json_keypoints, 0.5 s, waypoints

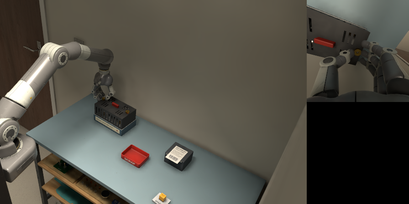R 758 -90 159, 0 1 -100, -4 100 1, 19, tips 0 -22 175, 30 18 178, 0 20 178, -30 18 178. Base. Camera -629 -861 1272, 77 25 -58, 37 -93 9
{"arm": {"points": [758.0, -92.1, 279.4, 758.8, -109.7, 159.2, 757.4, -71.1, 159.7], "thumb": [0.0, -22.1, 175.5], "index": [30.3, 18.1, 177.8], "middle": [0.0, 19.8, 178.2], "ring": [-30.3, 17.8, 177.6]}, "base": [0.0, 0.0, 0.000]}

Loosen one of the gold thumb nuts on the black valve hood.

{"arm": {"points": [759.7, -92.0, 278.3, 765.9, -97.9, 158.1, 750.5, -83.5, 158.5], "thumb": [0.0, -8.2, 170.3], "index": [30.3, 12.2, 175.6], "middle": [0.0, 10.9, 175.1], "ring": [-30.3, 12.7, 175.6]}}
